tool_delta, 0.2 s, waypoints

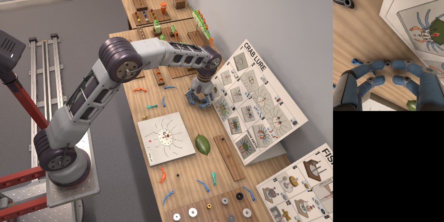R 153 921 694, -7 99 -14, 89 0 -46, 14, tips 18 -15 131, 18 15 131, -18 16 130, -18 -15 131. Camera 929, 1 82 58, 100 -1 0

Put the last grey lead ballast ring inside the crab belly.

R500500500500500500493t500503500i500495500m500495500r500505500
